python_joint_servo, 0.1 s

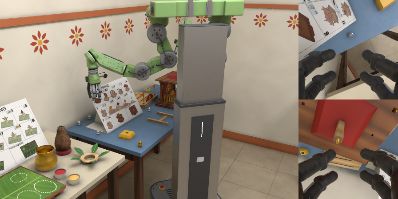R joints -3 2 81 39 133 151 -32, 563 -112 378, 10 26 -96, -94 35 0, 34, tips 19 -25 147, 18 25 147, -18 25 146, -18 -25 146. L joints 75 -25 76 62 62 -150 1, 182 563 256, 0 0 -100, -97 -24 0, 37, tips 19 27 147, 18 -26 147, -18 -26 147, -18 26 147. Torso joints 781. Base. Camera -1645 737 895, 90 -26 -34, -28 -96 0
right.servo_j([-0.044, 0.033, 1.405, 0.678, 2.330, 2.634, -0.562])
right.gripper.move(0.034)
right.move_thumb(0.019, -0.025, 0.147)
right.move_index(0.018, 0.025, 0.147)
right.move_middle(-0.018, 0.025, 0.146)
right.move_ring(-0.018, -0.025, 0.146)
left.servo_j([1.305, -0.429, 1.329, 1.084, 1.082, -2.621, 0.020])
left.gripper.move(0.037)
left.move_thumb(0.019, 0.027, 0.147)
left.move_index(0.018, -0.026, 0.147)
left.move_middle(-0.018, -0.026, 0.147)
left.move_ring(-0.018, 0.026, 0.147)
torso.move(0.781)
base.move(0.000, 0.000, 0.000)

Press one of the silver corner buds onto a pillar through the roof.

right.servo_j([-0.093, -0.001, 1.490, 0.569, 2.305, 2.653, -0.802])
left.move_thumb(0.019, 0.026, 0.147)
left.move_index(0.018, -0.027, 0.147)
left.move_ring(-0.018, 0.025, 0.147)
